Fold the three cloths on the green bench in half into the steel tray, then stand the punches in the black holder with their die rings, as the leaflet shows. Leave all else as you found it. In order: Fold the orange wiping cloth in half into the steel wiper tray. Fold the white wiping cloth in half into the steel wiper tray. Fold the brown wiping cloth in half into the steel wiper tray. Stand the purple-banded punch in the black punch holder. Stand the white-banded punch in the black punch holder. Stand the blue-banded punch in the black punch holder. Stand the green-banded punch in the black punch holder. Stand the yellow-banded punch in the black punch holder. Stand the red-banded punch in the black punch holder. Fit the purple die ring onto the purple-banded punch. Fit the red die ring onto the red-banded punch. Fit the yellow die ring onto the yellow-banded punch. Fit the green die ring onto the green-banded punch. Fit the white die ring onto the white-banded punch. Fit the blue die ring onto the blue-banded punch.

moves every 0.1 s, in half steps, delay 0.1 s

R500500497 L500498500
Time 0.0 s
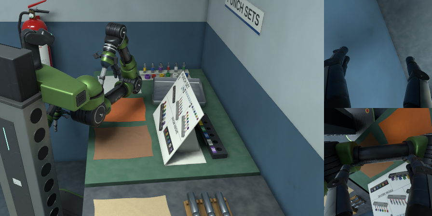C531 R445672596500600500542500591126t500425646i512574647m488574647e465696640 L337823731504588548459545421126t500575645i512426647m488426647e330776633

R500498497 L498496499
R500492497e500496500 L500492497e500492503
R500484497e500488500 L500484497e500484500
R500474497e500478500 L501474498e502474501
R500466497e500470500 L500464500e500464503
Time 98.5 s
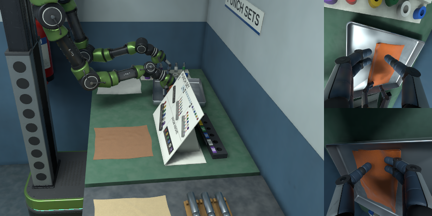C531 R528731669542591500409542500028t500477646i512522646m488522647e412684627 L512716718534594506593465515028t500523646i512478647m488478646e392689718

hold
R494502497
R492502499
R490500499
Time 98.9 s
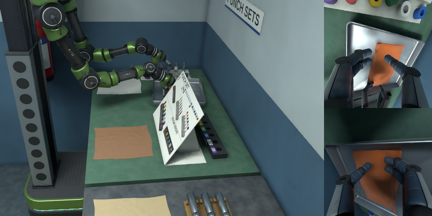C531 R528732669542591500409542500028t500477646i512522646m488522647e412685627 L512716718534594506593465515028t500523646i512478647m488478646e392689718

R490500501
R488500499
R488502499
R488502499
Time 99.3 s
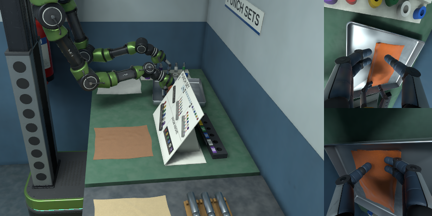C531 R526732669542591500409542500028t500477646i512522646m488522647e411685627 L512716718534594506593465515028t500523646i512478647m488478646e392689718

R488502499
R488502499
R488502499m500501500
R490502499i500501501
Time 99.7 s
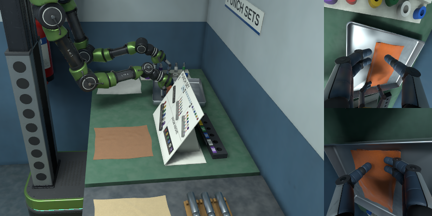C531 R525732669542591500409542500027t500477646i512521646m488521647e410686626 L512716718534594506593465515028t500523646i512478647m488478646e392689718

R490500499m500502500
R490500499
R488500499i500503502m500503501
R488500499
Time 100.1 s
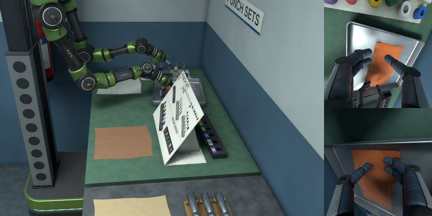C531 R523732669542591500409542500027t500477646i512520646m488521646e408686626 L512716718534594506593465515028t500523646i512478647m488478646e392689718

Ri500504501m500503501
hold
Ri500505501
hold
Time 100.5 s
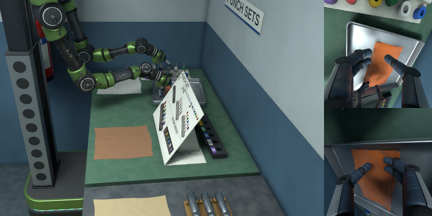C531 R522732669542591500409542500027t500477646i512521647m488522646e407686625 L512716718534594506593465515028t500523646i512478647m488478646e392689718

hold
R496484498i500505501 L494494499
R496466498t500497500i500509501m500506501 L490488499t500504500i500496500m500496501
R498448500t500492500i500514500m500511500 L484484496500500502500t500508500i500492500m500491501
R496438500500498504500i500507499m500507499 L476480494m500492500
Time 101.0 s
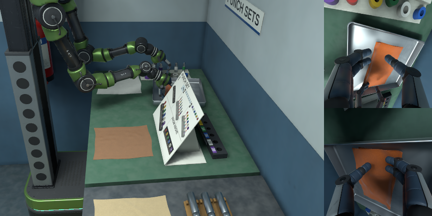C531 R522729669542591500409542500034t500475646i512527648m488525647e407687625 L511716718534594506593465515032t500525646i512476647m488476647e392689718

R486434497499498510500i500502499 L467478489499498508500
R473434493498496516500 L456478482497498512500
R449434489500494522500 L444478473496496516500
R429436485499494526500i500499500 L431478465496496518500
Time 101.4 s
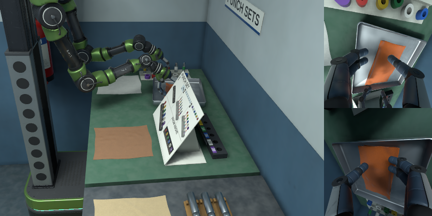C531 R519719668537593500407537498045t500469646i512531647m488531646e408686625 L506712716530595505594469516044t500531646i512470647m488470646e390690717

R410442479499494528500 L422478458496496518500
R400452476499494528500 L416482458498496518500
R398468476499494526500 L414488459498496518500
R400482476498496522500 L415494464496498518500
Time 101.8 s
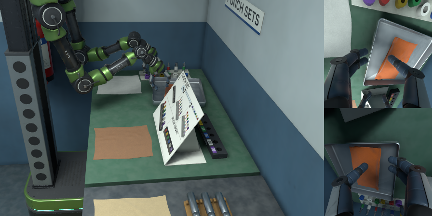C531 R505711665523597501403523495045t500469646i512531647m488531646e404688623 L493709710521598504596479519044t500531646i512470647m488469646e386690717

R402492474498496520500 L419496468496498516500
R404496475498496516500 L419498470496500516500
R404498473498498516500 L420498472497500514500
R406500473499498514500 L420498474497500514500
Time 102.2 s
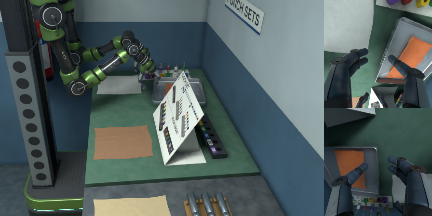C531 R489709661513599501401513493045t500469646i512531647m488531646e397690619 L480709705512599502597487520044t500531646i512470647m488469646e380691717

R410500473499498514500 L424498479497500514500
R414500474499498512500 L428498481499500512500
R418498474499498512500 L433500483499500512500
R424498475499498510500 L437498484499500510500
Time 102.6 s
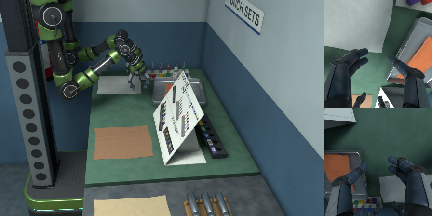C531 R475709657506600501401506491045t500469646i512531647m488531646e388692615 L468709701506600501598494520044t500531646i512470647m488469646e373692718

R430500477499498510500 L443500486499500510500
R440500480499498508500 L451498489497500508500
R459500488 L467500493
hold
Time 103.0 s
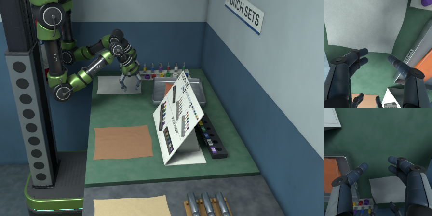C531 R464709653501600500400502490045t500469646i512531647m488531646e381692610 L459709699501600500598499520044t500531646i512470647m488469646e368692719

L494500499500500502500
R496500498500500502500
hold
hold
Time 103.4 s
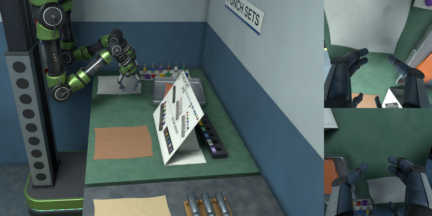C531 R462709653500600500400500490045t500469646i512531647m488531646e379692609 L458709699500600500598500520044t500531646i512470647m488469646e367692719

R491498513 L493498513500498500500
R483500529 L489498527500494500500
R478502542 L486500543500492500500
R473504550500498502500 L483500551500490500500
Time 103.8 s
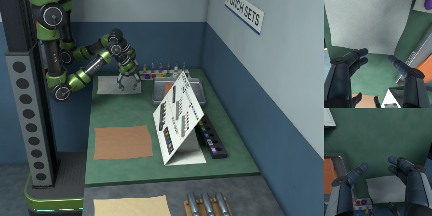C531 R461709655500600500400500490045t500469646i512531647m488531646e380692609 L457709701500600500598501522044t500531646i512470647m488469646e367692720

R471506555 L482502557500488500500
R466510561500498502500 L480502560500488498500
R466514563 L478504562502486498500
R465516567500498502500 L478504564502486500500
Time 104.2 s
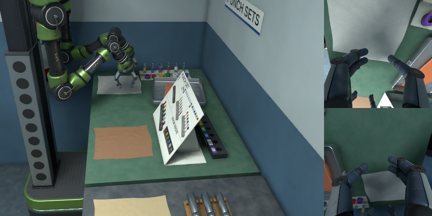C531 R456711664499600500401499489045t500469646i512531647m488531646e381692610 L454709710500600499596500528044t500531646i512470647m488469646e362692720

R465520567 L476506564502484500500
R465524567500496502500 L476508564500484500500
R468526563 L474510560500486500500
R468528563 L474510558500486500500
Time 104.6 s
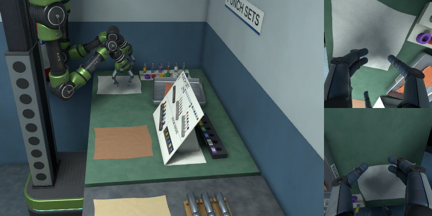C531 R451714675498600499401498488045t500469646i512531647m488531646e383692613 L451711721500600500593500536044t500531646i512470647m488469646e357691720

R470532559 L475512554502488500500
R473538556 L475516552502490500500
R475544552 L475518546
R477548548 L478520542500494502500
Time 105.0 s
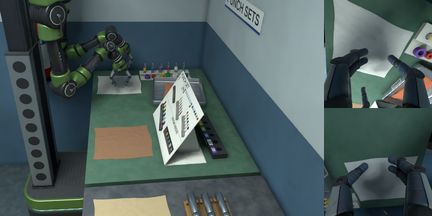C531 R447720685498600499401498487045t500469646i512531647m488531646e384692615 L447713730500600500591500542044t500531646i512470647m488469646e352691718

R480548544 L478522538500494502500
R482548538 L481522532500494502500
R485546533 L481522526
R485540527 L484520521500496500500
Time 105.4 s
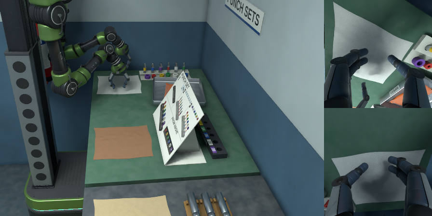C531 R444728692498600499401498487045t500469646i512531647m488531646e385692618 L444717736499600499589502545044t500531646i512470647m488469646e349690716

R490526517 L487512513
hold
L496500502
R498500500 L498500500
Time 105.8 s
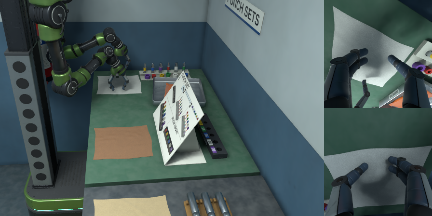C531 R442732695498600499401498487045t500469646i512531647m488531646e385691619 L442719738499600499589502546044t500531646i512470647m488469646e347689715

R498500500500500502500
hold
hold
hold
R498502498
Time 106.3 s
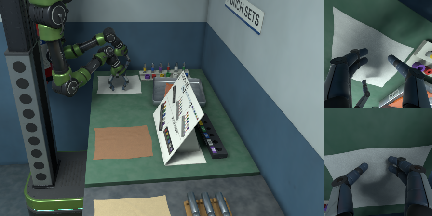C531 R442732695497600499401497487045t500469646i512531647m488531646e385691619 L442719738499600499589502546044t500531646i512470647m488469646e347689715

R498508498
R496514498
R496518498
R496516498
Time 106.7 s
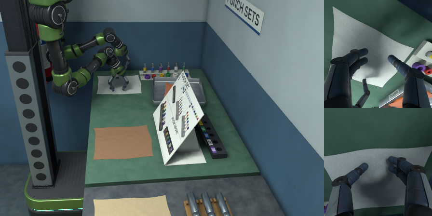C531 R442734695497600499401497487045t500469646i512531647m488531646e385691619 L442719738499600499589502546044t500531646i512470647m488469646e347689715

R498512500
R498510500
Rt500499500
R496506500
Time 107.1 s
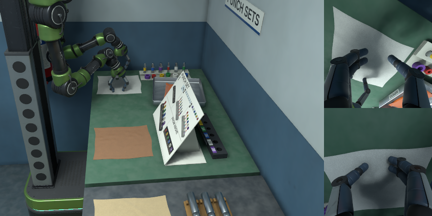C531 R442735695498600499401498488044t500469645i512531647m488531646e385691619 L442719738499600499589502546044t500531646i512470647m488469646e347689715

R496504500
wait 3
Rt500499500
hold
Rt500499501
hold
hold
Rt500504500i500495500m500496500
Rt500505500
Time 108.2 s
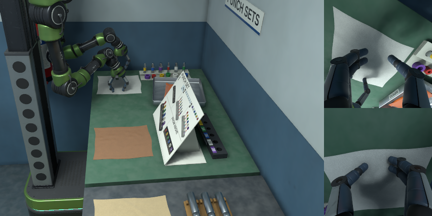C531 R442735695498600499401498488045t500469645i512531647m488531646e385691618 L442719738499600499589502546044t500531646i512470647m488469646e347689715

Ri500495500m500496500
Rt500501500i500495500m500496500
R496504498t500499500i500495500m500496501
Ri500495500m500496501
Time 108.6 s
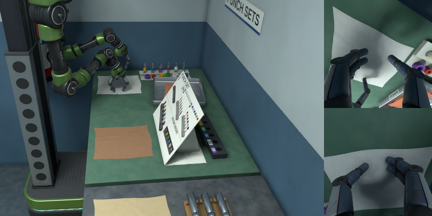C531 R442735695498600499401498488038t500470646i512525647m488526646e385691619 L442719738499600499589502546044t500531646i512470647m488469646e347689715

Ri500495500m500496500
Ri500495500m500494500
Ri500495500m500494500
Ri500495500m500495500
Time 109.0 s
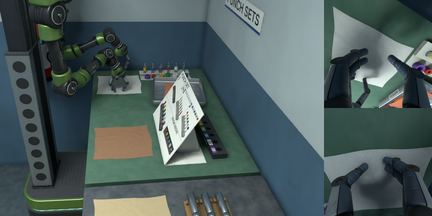C531 R442735695498600499401498487034t500469645i512519647m488521647e385692618 L442719738499600499589502546044t500531646i512470647m488469646e347689715

Ri500495500m500494500
Ri500495500m500494500
Ri500495500m500494500
R498506500i500495500m500494500
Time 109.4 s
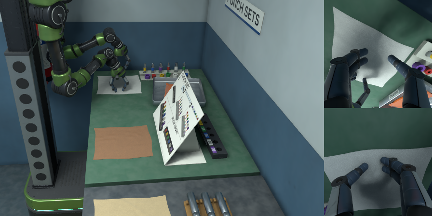C531 R442735695498600499401498487028t500469645i512513647m488515647e385692618 L442719738499600499589502546044t500531646i512470647m488469646e347689715

Ri500495500m500494500
R498504500i500495500m500494500
Ri500495500m500498499
Ri500494500
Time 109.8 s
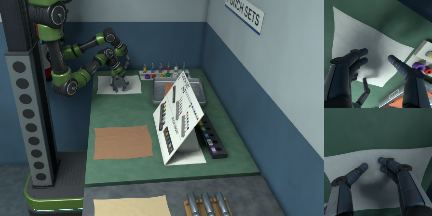C531 R442735695498600499401498487023t500469645i512508647m488510648e385691618 L442719738499600499589502546044t500531646i512470647m488469646e347689715

Ri500494500
Rt500504499i500497498m500496498
Rt500514497i500490495m500489496
Rt500522493i500485491m500483493
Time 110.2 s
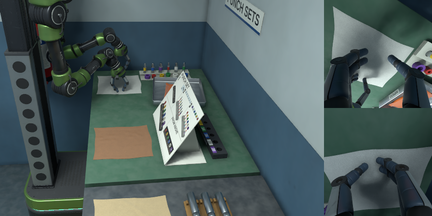C531 R442735695498600499401497487020t500469645i512504647m488508646e385691619 L442719738499600499589502546044t500531646i512470647m488469646e347689715

Rt500523492i500486492m500484493
Rt500516494i500489495m500488495
Rt500495505i500507506m500506506
Rt500495506m500506506
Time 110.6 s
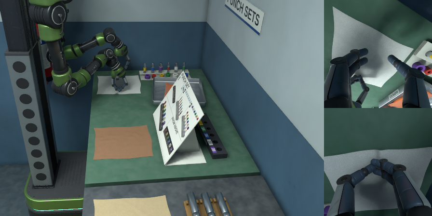C531 R442736695497600499401497487000t500487640i512493641m488494641e385692619 L442719738499600499589502546044t500531646i512470647m488469646e347689715

Rt500497504i500509504m500508504
Rt500500502i500503502m500502502
Rt500502501m500501501
Rt500503501
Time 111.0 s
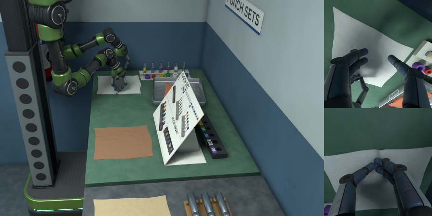C531 R442735695497600499401497487000t500486645i512499646m488500646e385691619 L442719738499600499589502546044t500531646i512470647m488469646e347689715

Rt500504501
R498502498500500500500t500505500
R496498498500500498500t500504498i500497498m500497498
R496494498t500512494i500491495m500490495
R496490498t500519489i500485491m500484491
R498490498502500498500t500521489i500484491m500484491
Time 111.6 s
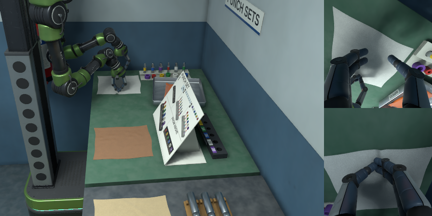C531 R442735695498600499401498487000t500491645i512499646m488499646e385692618 L442719738499600499589502546044t500531646i512470647m488469646e347689715

Rt500519490i500485491
hold
R498498500t500517491i500490492m500490492
hold
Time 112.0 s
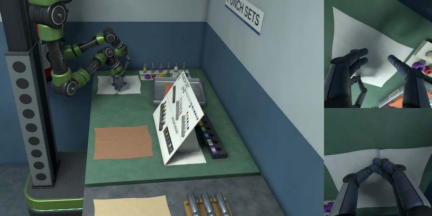C531 R442734695499600500401499487000t500494643i512497645m488497645e384692618 L442719738499600499589502546044t500531646i512470647m488469646e347689715

hold
Rt500514492i500490494m500490494
Rt500502497i500502498m500502498
Rt500483502i500517502m500517502
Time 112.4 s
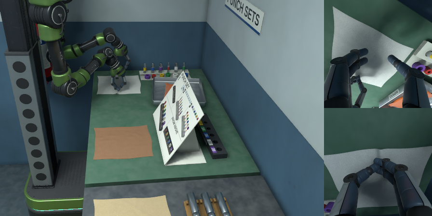C531 R442734695499600500401499487000t500495642i512499644m488499644e384692618 L442719738499600499589502546044t500531646i512470647m488469646e347689715

Rt500478503i500531502m500531502
Rt500475504m500528503
Ri500518501
hold
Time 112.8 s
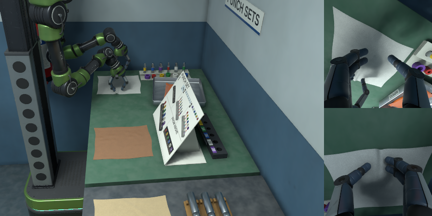C531 R442734695499600500401499487037t500472645i512527646m488527647e384692618 L442719738499600499589502546044t500531646i512470647m488469646e347689715

Rt500498500
Ri500501500m500501500
hold
hold
Ri500499500
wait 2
R498500498
R498506498
R498512498
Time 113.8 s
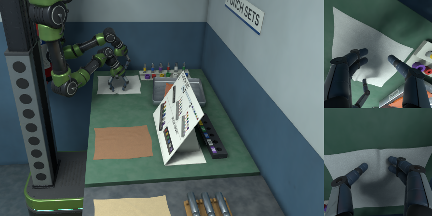C531 R442734695499600500401499487045t500468646i512530647m488531647e384692618 L442719738499600499589502546044t500531646i512470647m488469646e347689715

R498516498
R498516498
R498514498
R498510498m500499500
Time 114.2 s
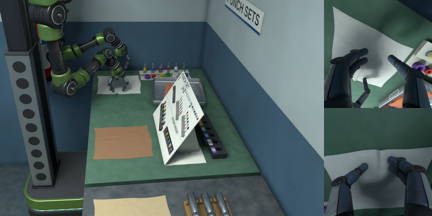C531 R442735695499600500401499487045t500469645i512531647m488531647e384692618 L442719738499600499589502546044t500531646i512470647m488469646e347689715

R498508498
R498506498
R498504498m500499500
hold
hold
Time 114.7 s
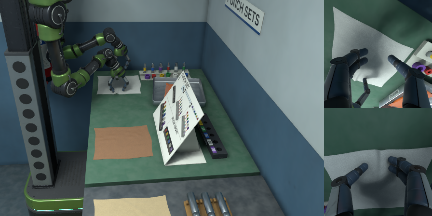C531 R442735695499600500401499487045t500469645i512530647m488531647e384692618 L442719738499600499589502546044t500531646i512470647m488469646e347689715

hold
Rm500498500
R498506498
Rt500499501
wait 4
R498506498498500500500
R498504498
hold
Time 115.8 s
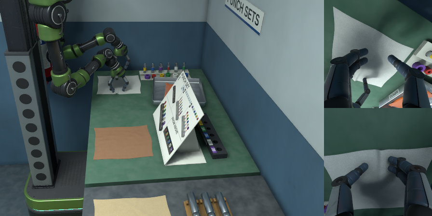C531 R442735695500600500401500487044t500469646i512531647m488530647e384692618 L442719738499600499589502546044t500531646i512470647m488469646e347689715

R498506498500500500500
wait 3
Rt500505500i500495500m500495500
hold
Rt500506500
Rt500500499i500495500m500494500
R498506498i500495500
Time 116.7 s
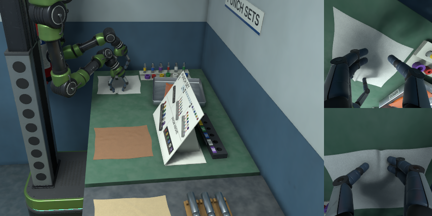C531 R442735695500600500401500487040t500471646i512528647m488528647e384692618 L442719738499600499589502546044t500531646i512470647m488469646e347689715

Ri500494500m500494500
Rm500494500
Ri500494500m500494500
Rm500499499
Ri500498499m500498499
Rt500510498i500491497m500491497
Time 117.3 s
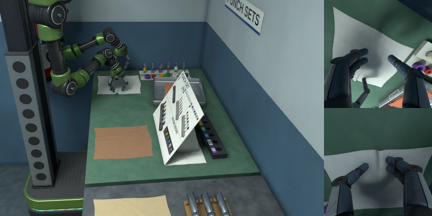C531 R442735695499600500401499487039t500470645i512526647m488525647e384692618 L442719738499600499589502546044t500531646i512470647m488469646e347689715

Rt500504500i500498499m500495500
Rt500504501i500499500
Rt500502501m500498501
Rt500503501i500500501m500496501
Rt500504500
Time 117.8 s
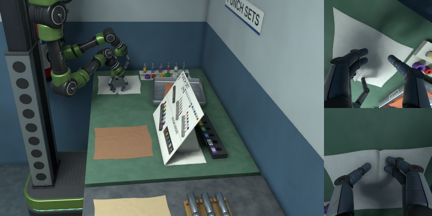C531 R442735695500600500401500487030t500476645i512526646m488521646e384692618 L442719738499600499589502546044t500531646i512470647m488469646e347689715

Rt500505500m500495500
Rt500505500m500499500
Rt500505500i500501500
Rt500505500
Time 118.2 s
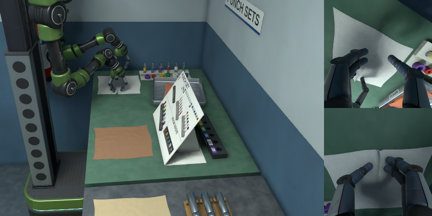C531 R442735695500600500401500487025t500480645i512526647m488520647e384692618 L442719738499600499589502546044t500531646i512470647m488469646e347689715

Rt500506500
Rt500503499i500497499m500496499
Rt500512495i500489497m500488496
R496506498t500520490i500482495m500482493
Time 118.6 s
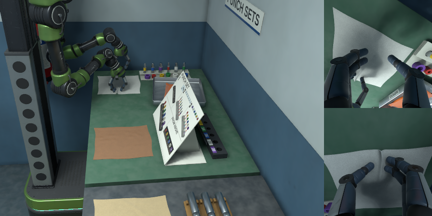C531 R442735695500600500401500487023t500483646i512526646m488521647e384692618 L442719738499600499589502546044t500531646i512470647m488469646e347689715

Rt500521490i500482495m500480493
Ri500487496m500487495
Ri500492498m500488497
Rt500510495m500488496
